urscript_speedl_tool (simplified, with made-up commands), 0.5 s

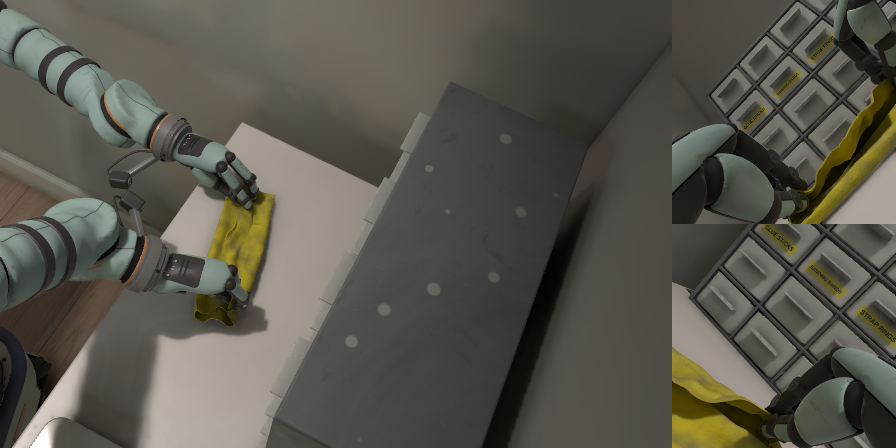R -4 836 358, 45 89 -2, 87 -44 -20, 0, tips 13 33 105, 18 40 105, 5 41 106. L 2 850 508, 69 62 -37, -57 79 25, 0, tips 14 -33 105, 20 -43 106, 4 -38 105. Camera 874, 13 86 49, 99 -14 0

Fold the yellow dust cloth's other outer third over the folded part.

right: speedl(in_tool([0.000, 0.001, 0.000, 0.02, 0.00, 0.00]), a=5)
right: rq_move(255)
right: set_thumb([0.000, 0.000, 0.000])
right: set_index([0.000, 0.000, 0.000])
right: set_middle([0.000, 0.000, 0.000])
left: speedl(in_tool([0.007, -0.001, -0.019, 0.00, 0.00, 0.00]), a=5)
left: rq_move(211)
left: set_thumb([-0.003, 0.050, 0.014])
left: set_index([0.002, -0.047, 0.010])
left: set_middle([-0.001, -0.039, 0.006])
